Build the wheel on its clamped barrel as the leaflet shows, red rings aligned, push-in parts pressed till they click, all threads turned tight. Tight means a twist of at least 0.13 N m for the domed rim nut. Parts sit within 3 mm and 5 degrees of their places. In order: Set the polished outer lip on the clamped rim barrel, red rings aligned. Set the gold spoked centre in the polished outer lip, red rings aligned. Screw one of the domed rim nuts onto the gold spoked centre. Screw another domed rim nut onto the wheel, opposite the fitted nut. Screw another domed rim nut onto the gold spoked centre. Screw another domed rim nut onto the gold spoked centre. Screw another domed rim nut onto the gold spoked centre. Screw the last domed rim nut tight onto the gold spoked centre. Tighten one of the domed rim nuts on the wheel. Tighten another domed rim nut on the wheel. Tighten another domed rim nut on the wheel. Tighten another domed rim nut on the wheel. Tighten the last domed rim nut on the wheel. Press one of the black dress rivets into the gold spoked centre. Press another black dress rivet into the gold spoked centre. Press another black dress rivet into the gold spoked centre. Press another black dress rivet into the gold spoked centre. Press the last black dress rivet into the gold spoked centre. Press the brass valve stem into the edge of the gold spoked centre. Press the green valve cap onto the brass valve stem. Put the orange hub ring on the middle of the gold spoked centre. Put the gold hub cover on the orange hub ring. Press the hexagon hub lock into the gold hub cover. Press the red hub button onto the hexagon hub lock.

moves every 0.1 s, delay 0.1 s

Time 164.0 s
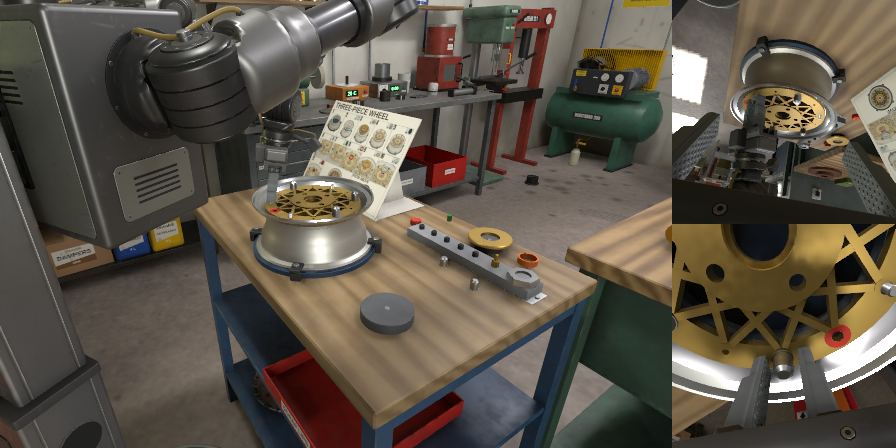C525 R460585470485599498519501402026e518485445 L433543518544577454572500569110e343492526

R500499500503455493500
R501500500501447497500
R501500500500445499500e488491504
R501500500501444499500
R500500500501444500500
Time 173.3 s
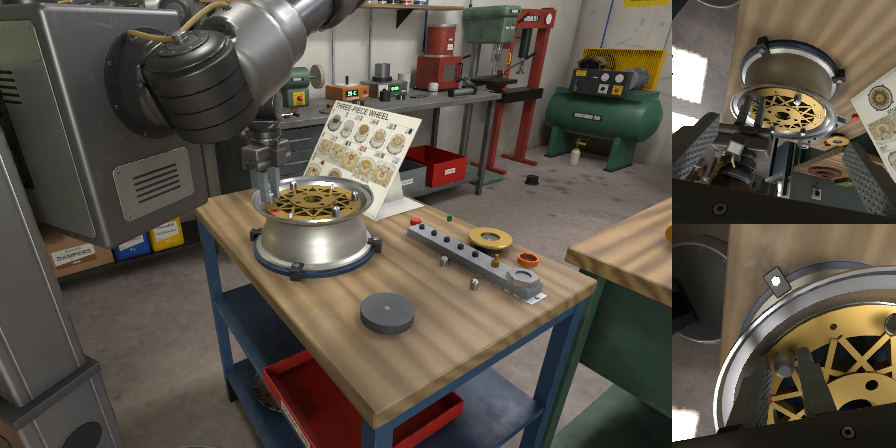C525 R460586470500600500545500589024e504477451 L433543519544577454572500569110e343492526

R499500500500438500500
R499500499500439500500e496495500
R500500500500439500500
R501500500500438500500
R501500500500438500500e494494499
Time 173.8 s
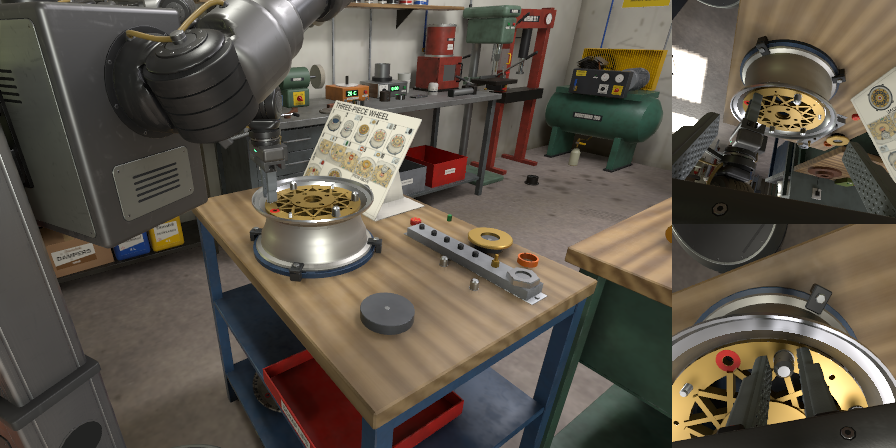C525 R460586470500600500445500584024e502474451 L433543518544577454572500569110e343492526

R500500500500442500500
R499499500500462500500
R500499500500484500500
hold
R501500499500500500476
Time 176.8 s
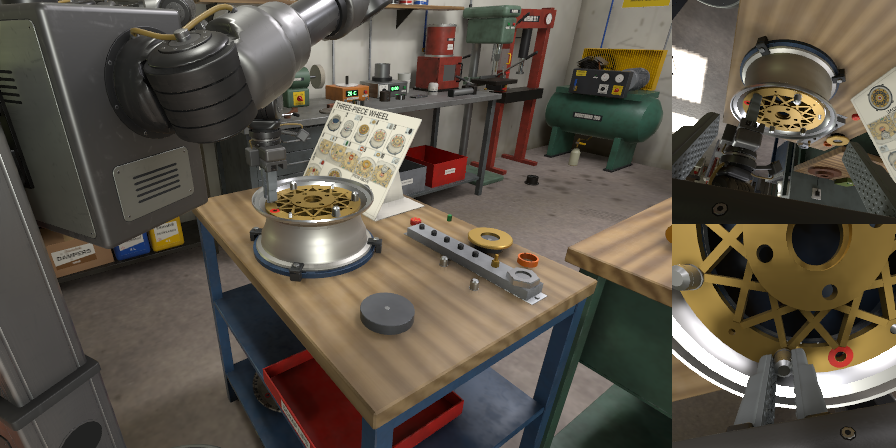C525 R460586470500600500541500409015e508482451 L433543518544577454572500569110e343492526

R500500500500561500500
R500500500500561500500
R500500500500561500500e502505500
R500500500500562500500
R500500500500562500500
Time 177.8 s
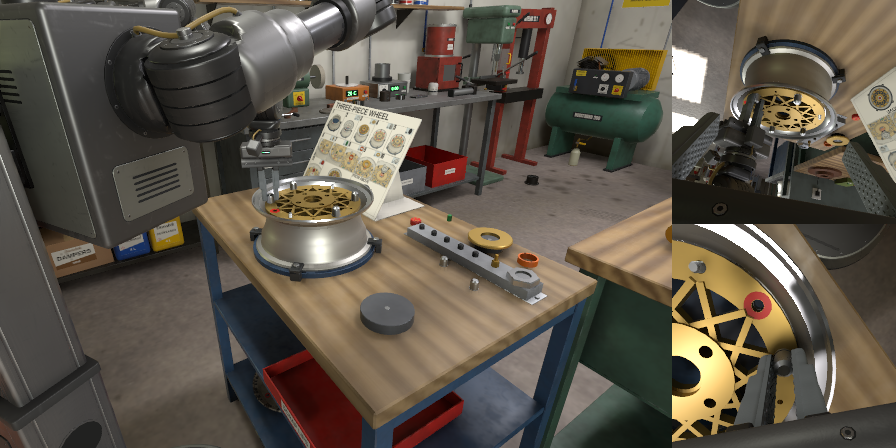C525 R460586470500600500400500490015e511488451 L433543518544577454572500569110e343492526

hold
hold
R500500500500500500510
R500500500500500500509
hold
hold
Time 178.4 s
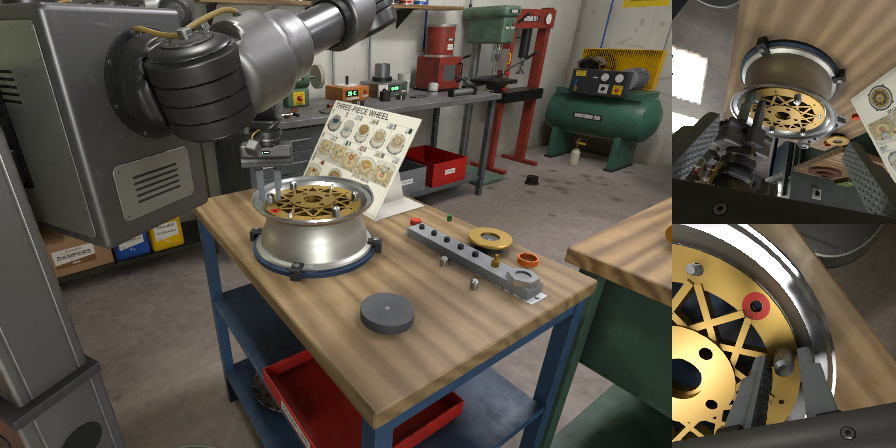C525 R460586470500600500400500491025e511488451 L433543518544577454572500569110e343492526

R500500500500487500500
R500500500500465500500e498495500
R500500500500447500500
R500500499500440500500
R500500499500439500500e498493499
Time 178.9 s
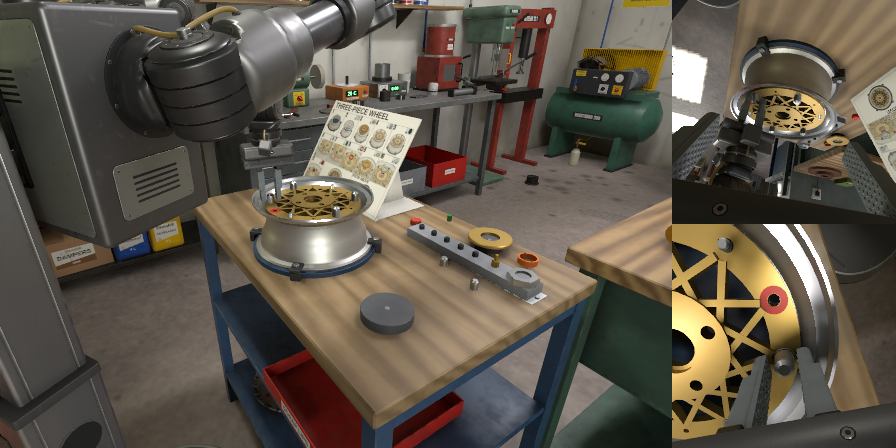C525 R460586471500600500411500454024e510487451 L433543518544577454572500569110e343492526

R500499500500439500500
R499499500500438500500
R500500500500438500500e496494500
R500500500500438500500
R500500500500439500500
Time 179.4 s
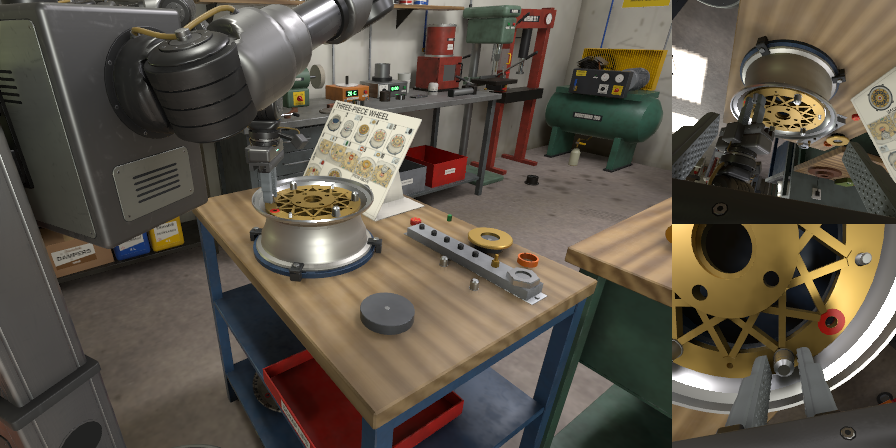C525 R460586470500600500496500400024e509484451 L433543518544577454572500569110e343492526

R500500499500439500500
R500500500500439500500e496493500
R500500500500439500500
R500499500500439500500
R500500499500439500500e495494500
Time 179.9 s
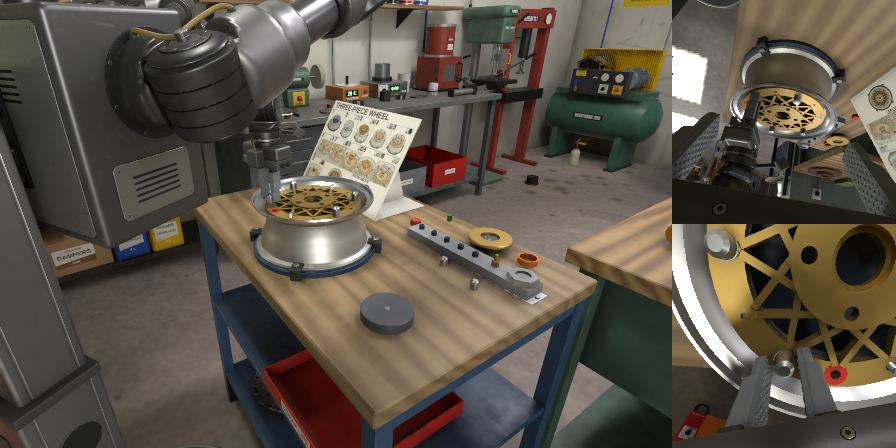C525 R460586470500600500584500446024e507481451 L433543518544577454572500569110e343492526

R500500500500438500500
R500500500500439500500
R500499500500439500500e497494499
R500499500500439500500
R500500500500439501500e496493499
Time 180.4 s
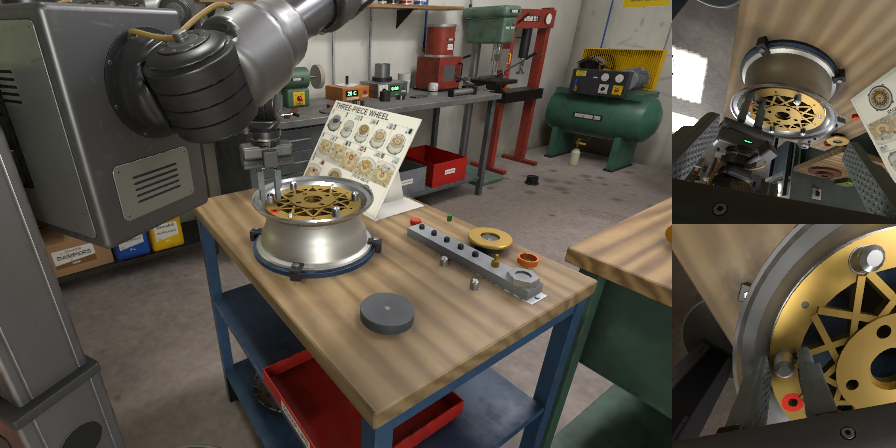C525 R460586470500600500589500546024e505478451 L433543518544577454572500569110e343492526

R500500499500439500500
R500500500500439500500
R500500500500438500500
R500500500500438500500e496494499
R500500499500438500500
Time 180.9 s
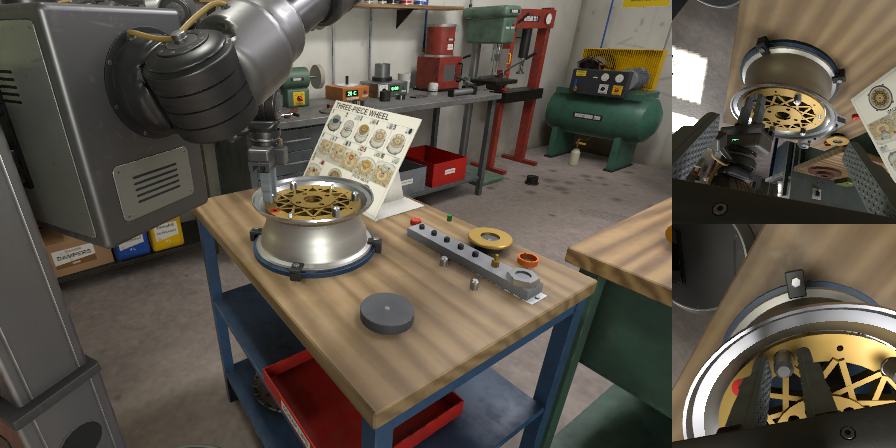C525 R460586470500600500505500600024e503476451 L433543518544577454572500569110e343492526

R500500500500439500500
R500499500500439500500e495493500
R500499500500439500500
R500500500500451500500
R500501500500473500500
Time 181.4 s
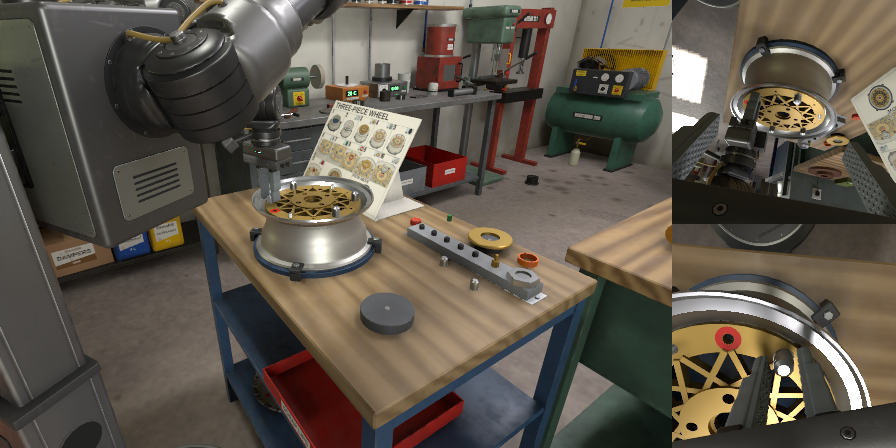C525 R460586470500600500416500554024e500472451 L433543518544577454572500569110e343492526

hold
hold
R500499499500500500476
hold
hold
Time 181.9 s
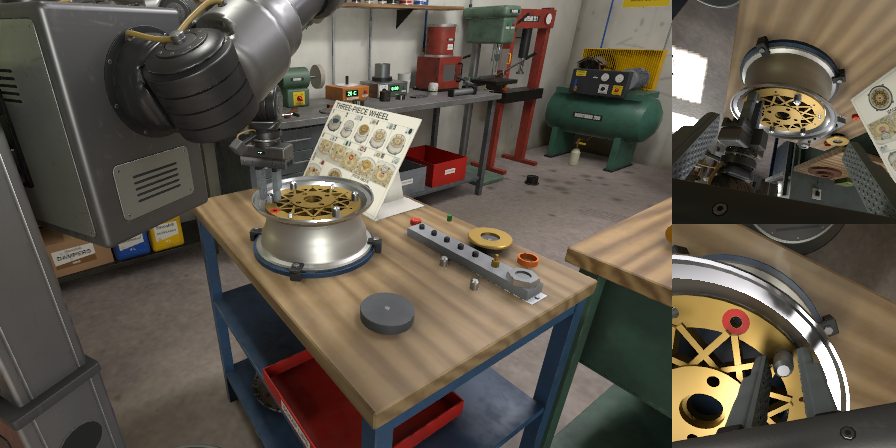C525 R460586470500600500405500533023e500472451 L433543518544577454572500569110e343492526

R500500500
R500500500500513500500
R500500500500535500500e501502500
R500500500500553500500
R500500500500560500500
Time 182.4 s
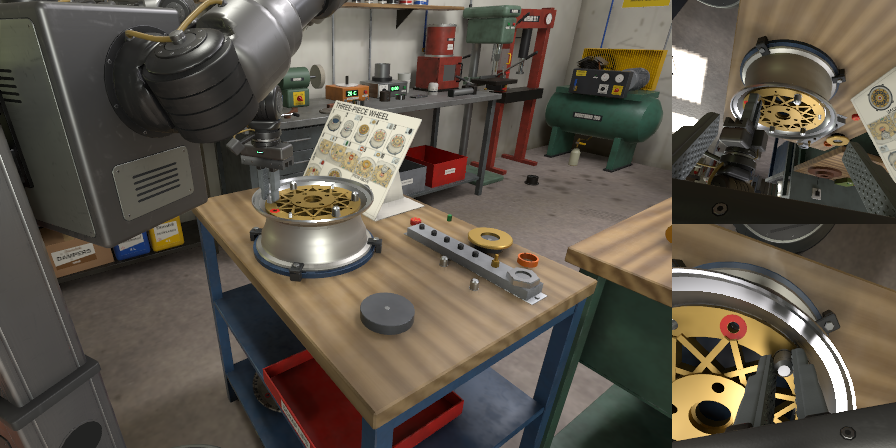C525 R460586470500600500413500550016e501473451 L433543518544577454572500569110e343492526

R500500500500562500500e505505500
R500500500500562500500
R500500500500561500500
R500500500500561501500e505505500
R500500500500562501500
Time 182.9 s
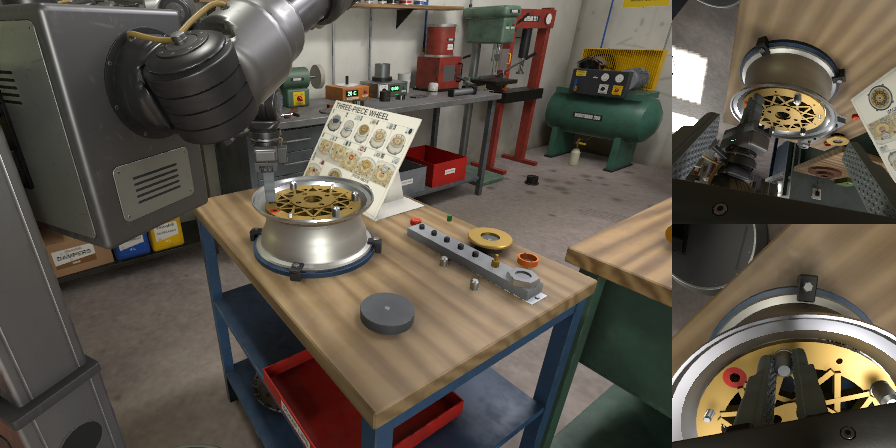C525 R460586470500600500499500600016e503476451 L433543518544577454572500569110e343492526

R500500500500562500500
R500500500500561500500
R500500500500561500500e503505500
R500500500500562500500
R500500500500562500500
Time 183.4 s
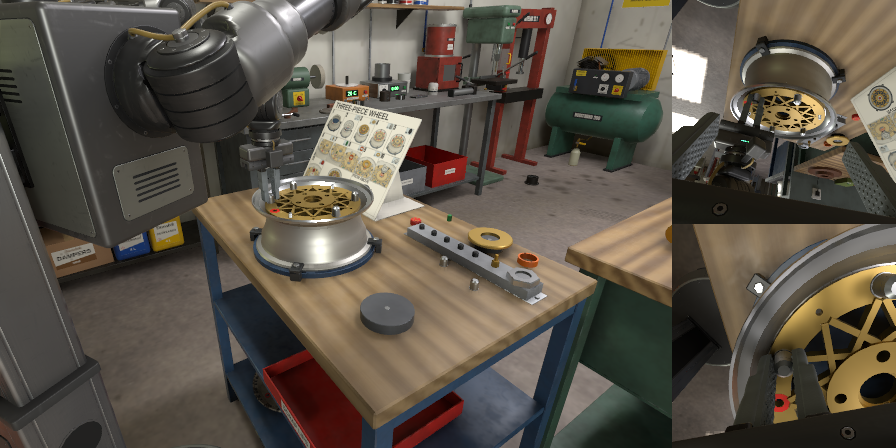C525 R460586470500600500580500560016e505478451 L433543519544577454572500569110e343492526

R500500500500561500500e503505500
R500500500500561500500
R500500500500562500500
R500500500500562500500e503506501
R500500500500562500500
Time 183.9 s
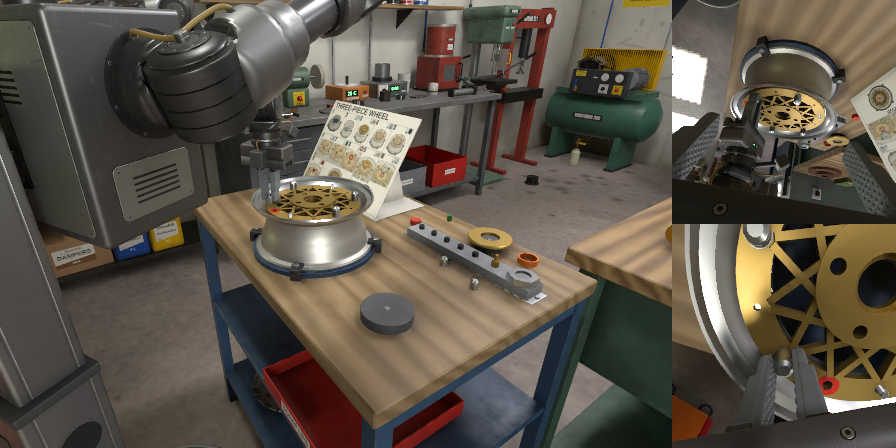C525 R460586470500600500592500460016e507481451 L433543518544577454572500569110e343492526

R500500500500561500500
R500500500500561500500e503505500
R500500500500561500500
R500500500500561500500
R500500500500562500500e502505500
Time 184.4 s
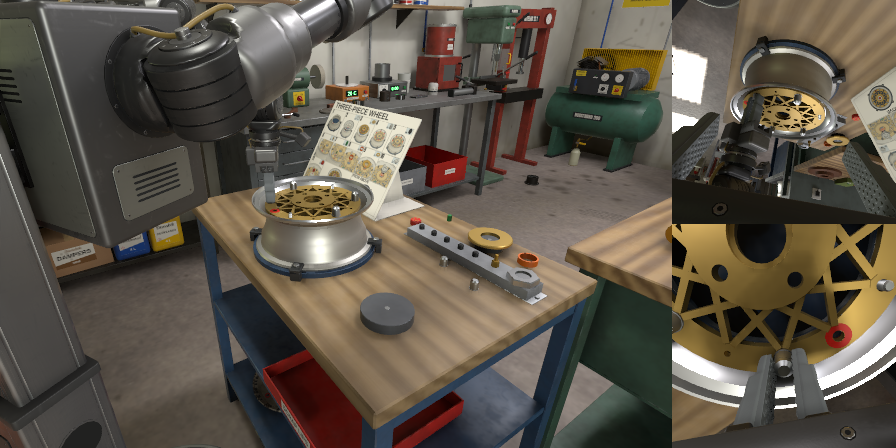C525 R460586470500600500502500400016e509484451 L433543518544577454572500569110e343492526

R500500500500562500500
R500500500500562500500
R500500500500561500500e503506500
R500500500500561500500
R500500500500548500500
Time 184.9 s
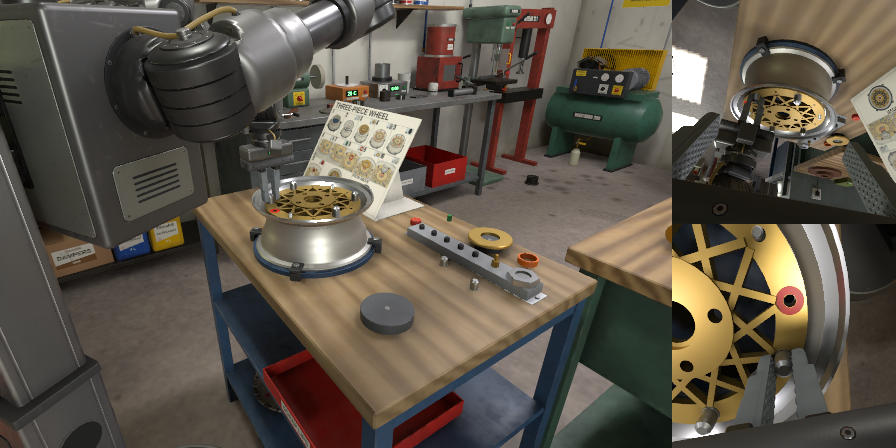C525 R460586470500600500414500450016e510487451 L433543519544577454572500569110e343492526

R500500500500527500500
hold
hold
R500500500500500500500
R500500500500500500510
R500500500500500500508
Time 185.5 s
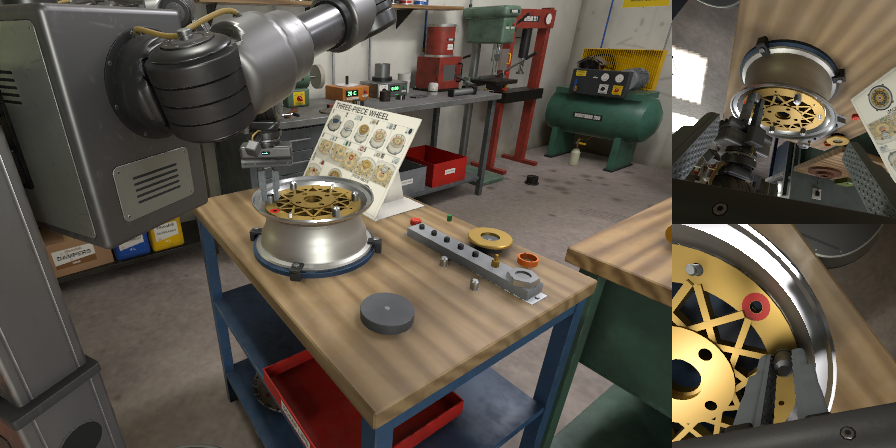C525 R460586470500600500400500491016e511488451 L433543518544577454572500569110e343492526

hold
hold
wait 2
R500498500
R500493500
R501487499
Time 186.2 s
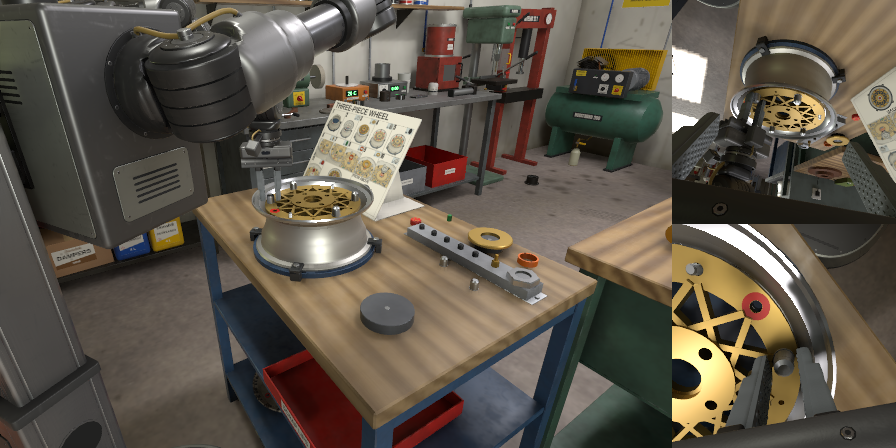C525 R460586470500600500400500491024e511488451 L433543518544577454572500569110e343492526

R506481497500497500500e505482491
R513477494500493500508e511478485
R525479489500486500500
R536485485500480500500
R547493481500474500500
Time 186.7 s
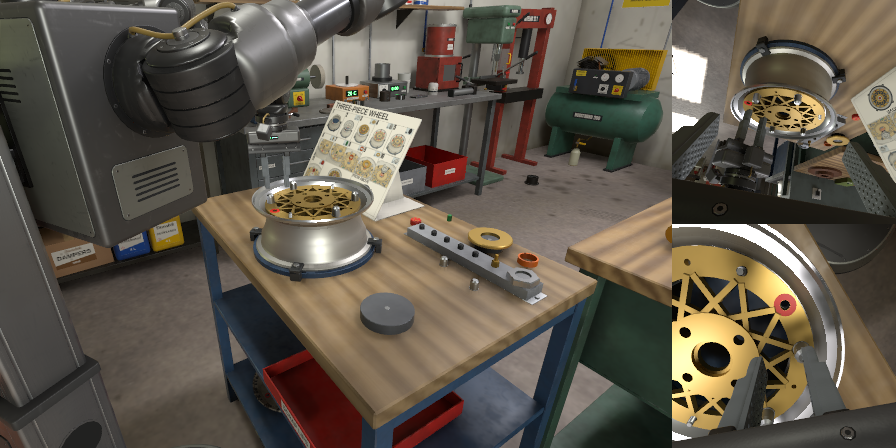C525 R465577468500600500402500482032e515480446 L433543519544577454572500569110e343492526

R552500478500471500500
R555503476500470500500e541502455
R555503477500469500500e537502453
R555502477500469500500
R555502477500469499500
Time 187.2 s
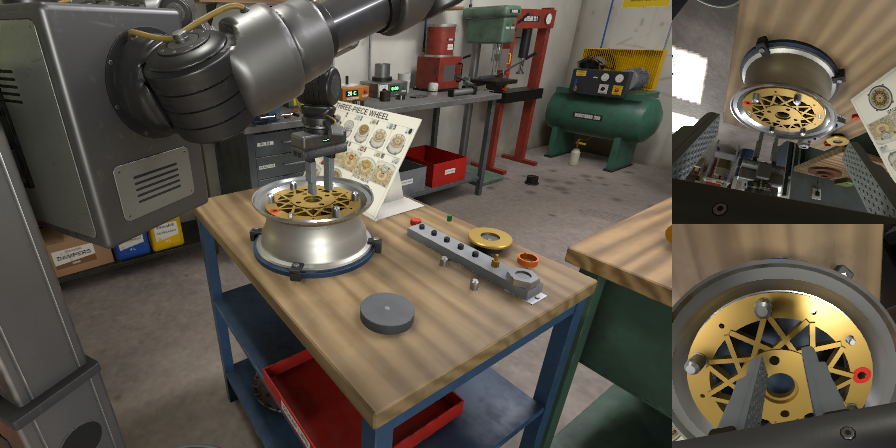C525 R490576458499600500421500438032e535480425 L433543518544577454572500569110e343492526

R555503477500469499500
R555506477500469499500
R554509477500469500500e520511452
R552513478500469499500
R551517479500469499500
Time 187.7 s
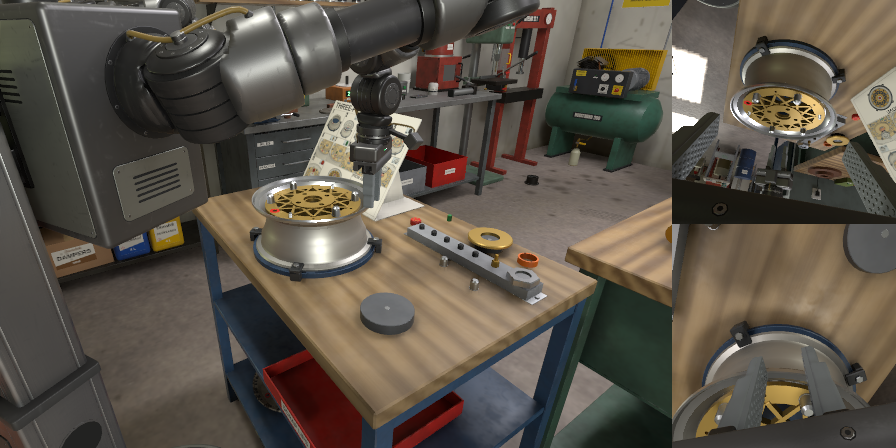C525 R520579445499600500468500405032e549485400 L433543518544577454572500569110e343492526

R550522479500469499500
R549526479500469499500
R548528480500469499500e508525472
R549528480500469499500e506525475
R549528480500469499500e505526476
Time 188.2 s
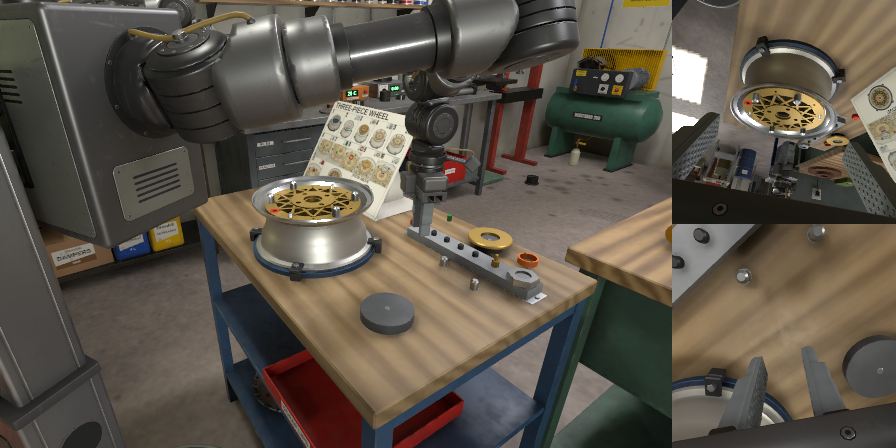C525 R544591435499600500520500402032e554495382 L433543518544577454572500569110e343492526

R548528480500469499500e504525478
R545528481500470499500e503524483
R538526485500475499500
R529523489501481500500
R518518493501488500500e500511498
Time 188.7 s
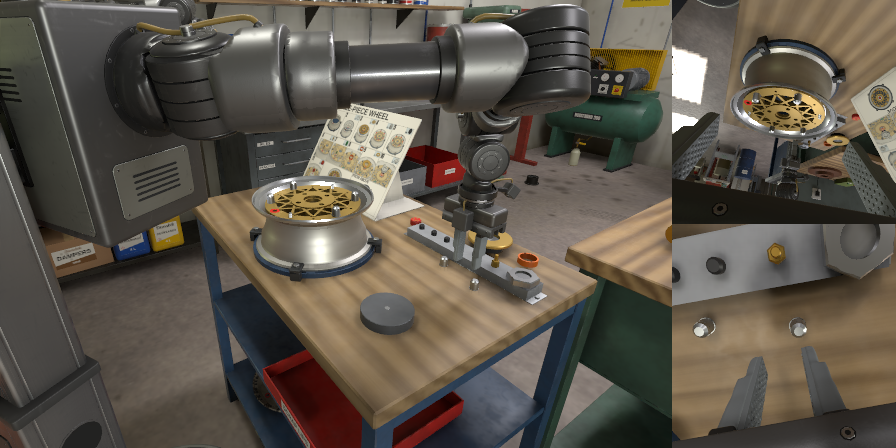C525 R564604426500600500560500420032e556507373 L433543518544577454572500569110e343492526

R509512497500494499500e501512498
R503506500e501508500
R501502500
hold
hold
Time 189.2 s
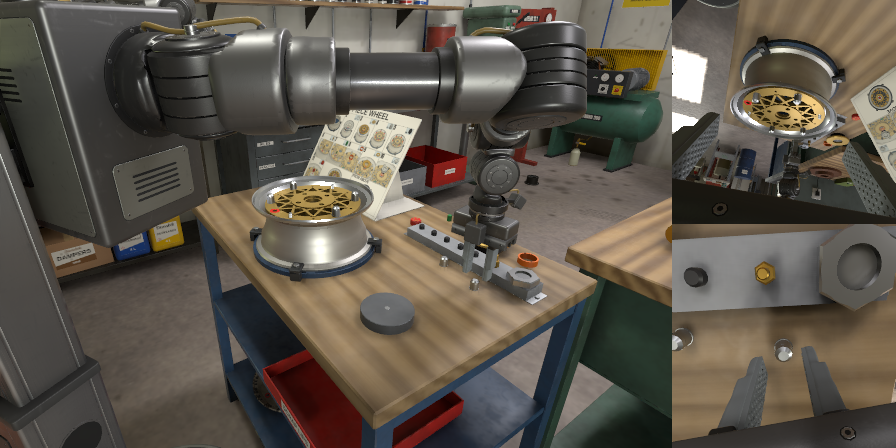C525 R569609424500600500569500427032e556511373 L433543518544577454572500569110e343492526

hold
R499502500
R499506500
R500511500
R500514501
R500513500
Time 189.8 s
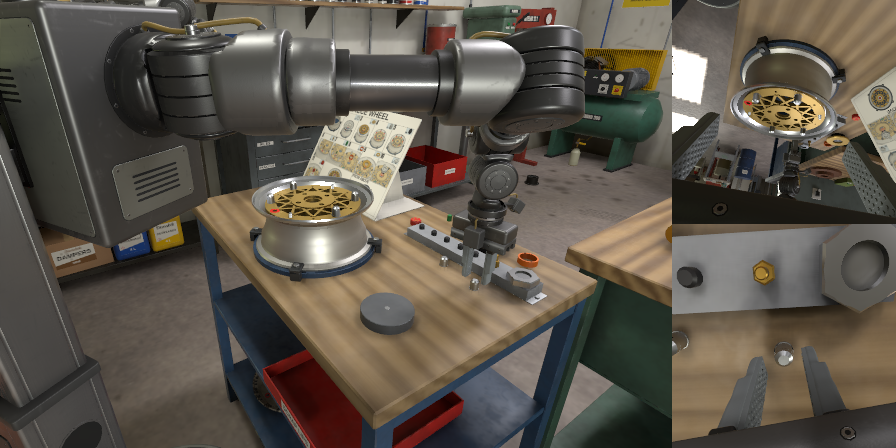C525 R569611424500600500568500427032e556512373 L433543518544577454572500569110e343492526

R500510500
hold
hold
hold
R499500500501500500468
hold
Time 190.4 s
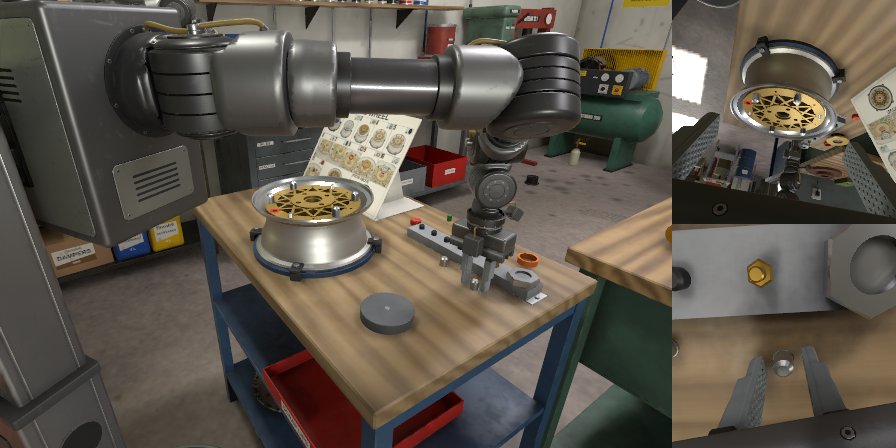C525 R569616424500600500568500427032e556514374 L433543518544577454572500569110e343492526

R500500500
hold
hold
hold
hold
hold
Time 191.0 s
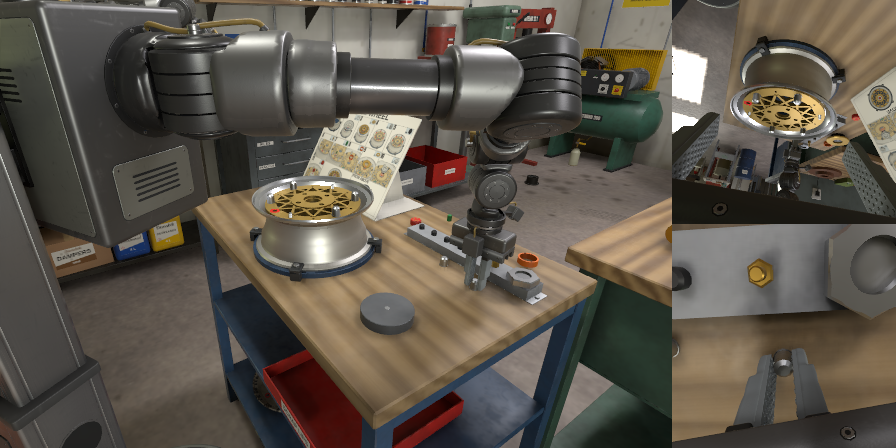C525 R569616424500600500568500427016e556514374 L433543518544577454572500569110e343492526

R499494500500499500500
R498487501500498500500
R494478506500493500500
R487473511499486500500
R479469520499476500500
R472468526499468500500e499481518
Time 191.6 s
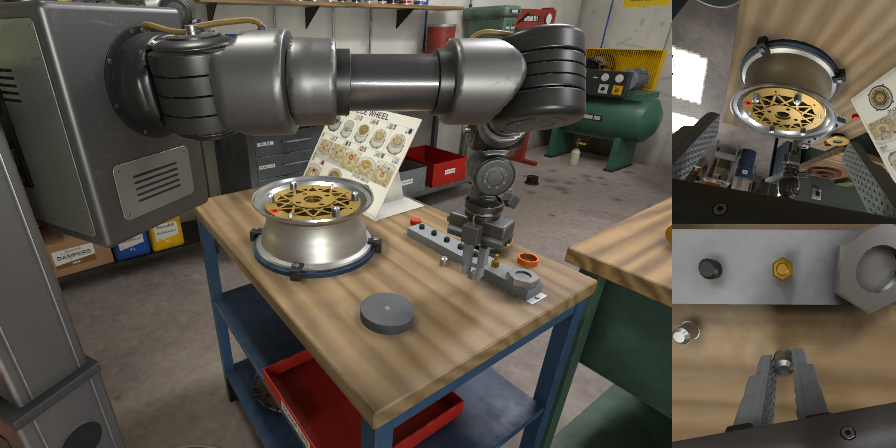C525 R567608426500600500575500434016e556511373 L433543518544577454572500569110e343492526

R467470531500462500500e497480526
R464472533500459501500
R464473534500458501500
R463473535500457500500
R464473534500458500500
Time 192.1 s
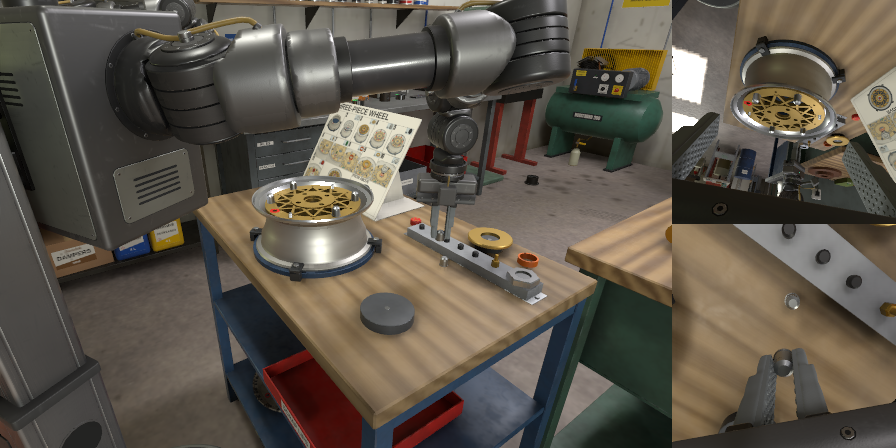C525 R551594441500600500600500492016e555502385 L433543519544577454572500569110e343492526

R463473534500458500500
R463474534499458500500e486477539
R463476535499458500500e484478540
R462479536500458500500e481478540
R461484536500458501500
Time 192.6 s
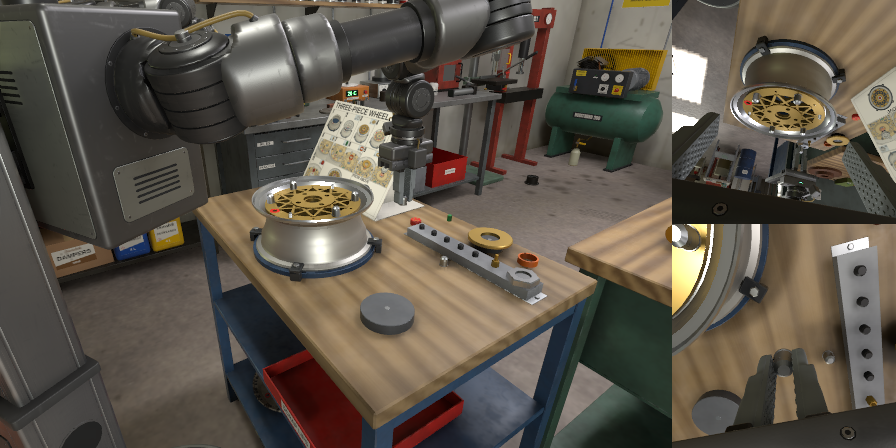C525 R534581458501600500580500560016e549491404 L433543518544577454572500569110e343492526

R460489537500457500500
R460494538500458500500
R459498538500458500500
R460500538500458501500
R461503537500460501500
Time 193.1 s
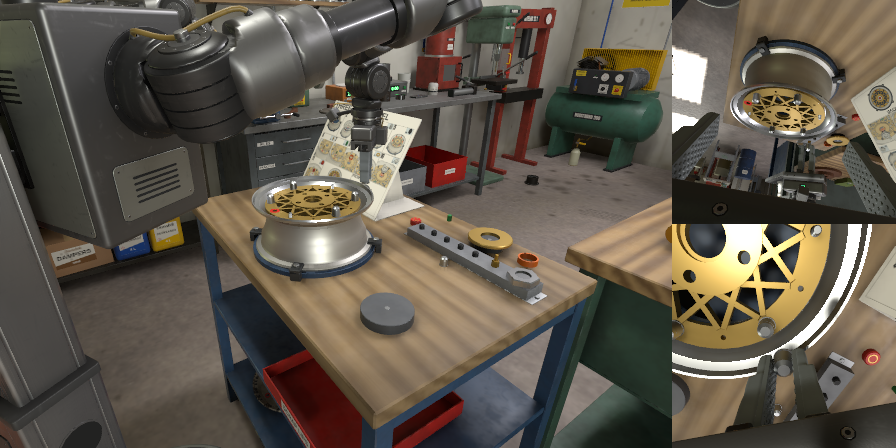C525 R514576477500600500520500598016e537485425 L433543518544577454572500569110e343492526

R463505535501462500500
R469509528501469500500
R477511521501476500500
R487511512500486500500
R494509506500493500500
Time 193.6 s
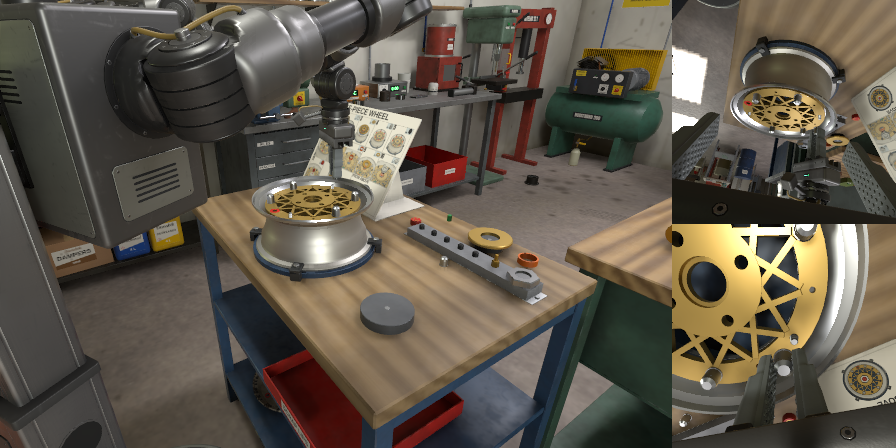C525 R497579492500600500462500592016e523486441 L433543519544577454572500569110e343492526

R499506501
hold
hold
hold
hold
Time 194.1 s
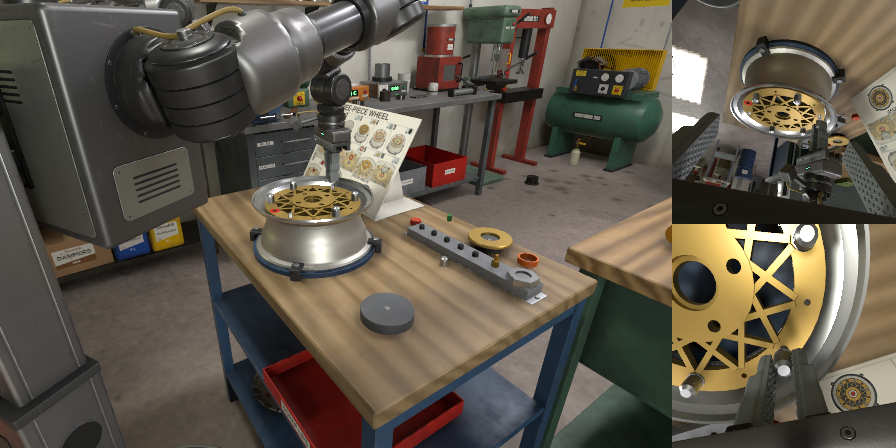C525 R496582494500600500456500590016e521488443 L433543518544577454572500569110e343492526

R500501500
R500503500
R500506500
R500507499
R500507499
R500506500500504500500
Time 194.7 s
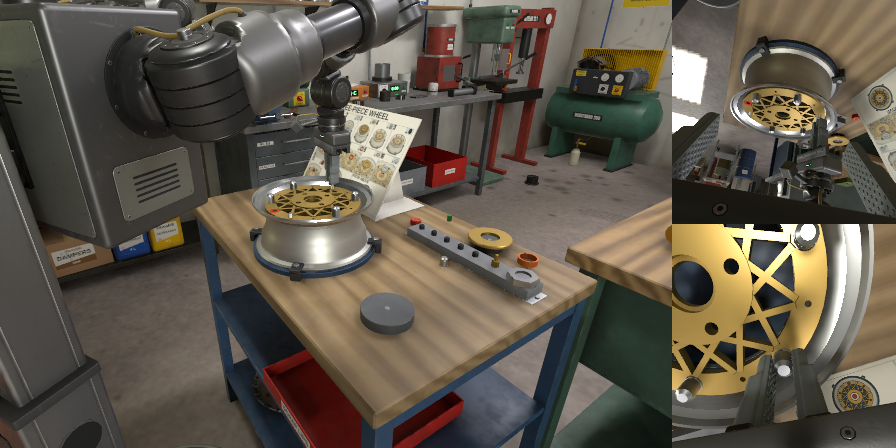C525 R496584494500600500456500590016e521489444 L433543518544577454572500569110e343492526

R500504500500523500500
R500501500500544500500
R500501500500557500500e504509499
R500501500500560500500
R500501500501560500500
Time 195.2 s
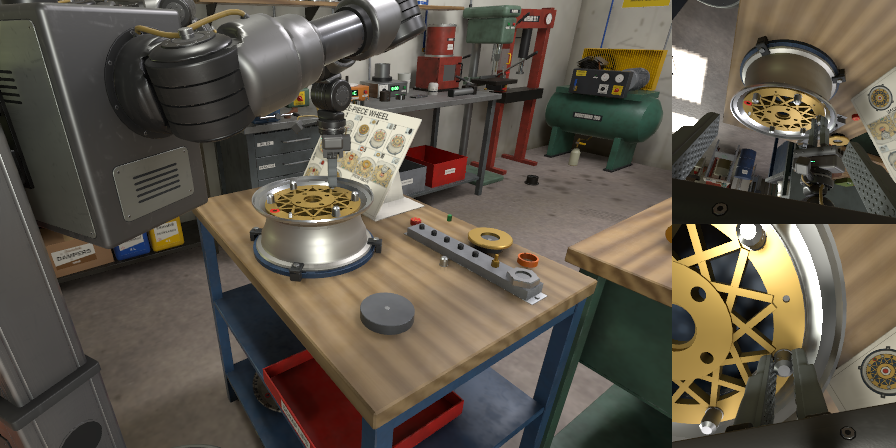C525 R496585494500600500504500600016e522492444 L433543518544577454572500569110e343492526

R500501500501560500500e502502499
R500501500500560500500
R500501500500560500500e498497501
R500501500500561500500
R500501500500560500500e500500500
